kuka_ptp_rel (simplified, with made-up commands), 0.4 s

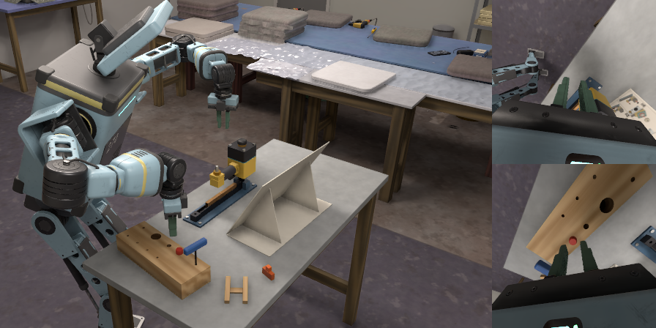R joints 133 68 -121 129 -91 77 40, 372 -311 145, -1 0 -100, -33 94 1, 25. L joints 130 63 -106 120 97 -86 141, 421 301 207, 0 1 -100, 100 -8 0, 20. Torso joints 451. Base. Camera 725 -1504 1042, -10 87 -48, 99 13 2

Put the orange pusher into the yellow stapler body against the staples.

R: PTP_REL {A1 -0.27, A2 -0.15, A3 -0.07, A4 -0.85, A5 0.17, A6 -0.25, A7 -0.73}
L: PTP_REL {A1 -0.21, A2 -0.76, A3 -0.04, A4 -0.76, A5 0.09, A6 0.06, A7 -0.04}
SET_base({forward 9.5, left -4.3, turn_left 1.58})
